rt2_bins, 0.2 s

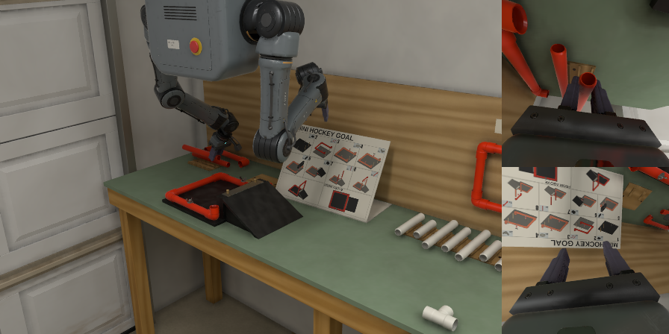R 429 -87 357, 52 22 -83, -39 92 0, 64. L 467 495 71, 3 52 -86, -100 6 0, 25. Base. Camera -1080 -1159 873, 69 64 -36, 67 -74 -4

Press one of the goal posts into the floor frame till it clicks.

0 128 128 128 128 128 128 81 132 127 131 128 122 131 252 128 128 128
